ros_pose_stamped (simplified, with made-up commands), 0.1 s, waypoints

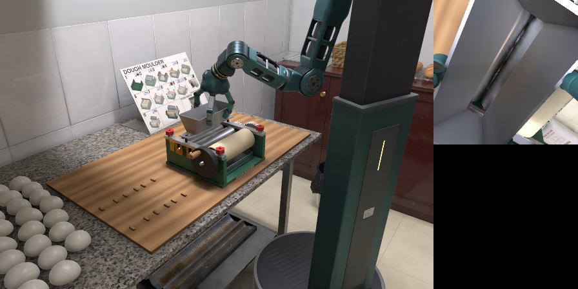R 234 358 192, 13 6 -99, -91 -38 -14, 95, tips 0 -73 151, 41 24 152, -41 24 152. Base. Camera -781 876 644, 79 -42 -44, -47 -88 -1
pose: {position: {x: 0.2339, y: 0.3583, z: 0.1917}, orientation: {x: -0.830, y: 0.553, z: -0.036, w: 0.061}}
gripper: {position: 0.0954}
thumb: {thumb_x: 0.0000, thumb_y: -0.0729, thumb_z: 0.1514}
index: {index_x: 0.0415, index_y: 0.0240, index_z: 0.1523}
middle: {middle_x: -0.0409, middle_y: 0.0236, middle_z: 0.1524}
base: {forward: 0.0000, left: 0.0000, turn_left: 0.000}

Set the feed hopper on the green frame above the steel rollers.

pose: {position: {x: 0.2337, y: 0.3576, z: 0.1844}, orientation: {x: -0.826, y: 0.560, z: -0.041, w: 0.059}}
gripper: {position: 0.0803}
thumb: {thumb_x: 0.0000, thumb_y: -0.0578, thumb_z: 0.1534}
index: {index_x: 0.0373, index_y: 0.0218, index_z: 0.1523}
middle: {middle_x: -0.0349, middle_y: 0.0206, middle_z: 0.1522}
base: {forward: 0.0000, left: 0.0000, turn_left: -0.001}
